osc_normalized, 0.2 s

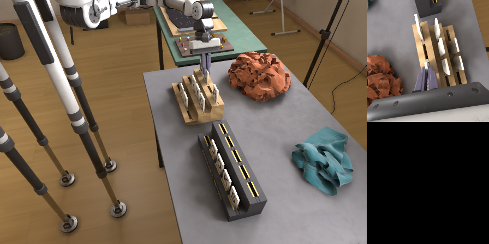R 643 -173 127, -5 -42 -91, -99 11 1, 5. Base. Camera 270 -933 710, 24 65 -72, 94 -34 0

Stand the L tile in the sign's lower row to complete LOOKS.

[0.001, -0.001, 0.085, 0.000, 0.000, 0.000, 1.00, 0.000, 0.000, 0.000]
